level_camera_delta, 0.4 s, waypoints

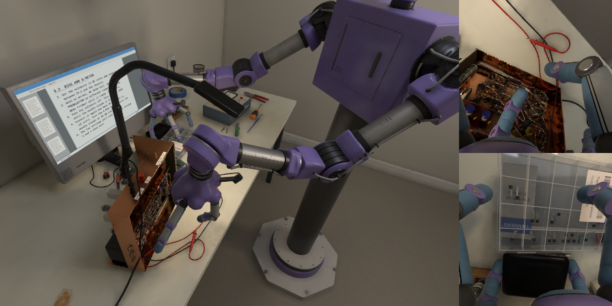R -221 731 1023, 30 95 -10, -86 22 -46, 165, tips 0 -90 180, 88 0 179, 1 94 179, -94 -1 179. L -69 617 466, -16 98 8, 86 18 -47, 45, tips 0 32 179, 146 0 158, 0 -32 179, -146 0 157. Camera 1526, 4 64 77, 100 -7 0

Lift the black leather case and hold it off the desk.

R500500500500500500471t500501500i502500499m500495499r504497499 L500500500500500500501t500500500i501500500m500500500r500500500
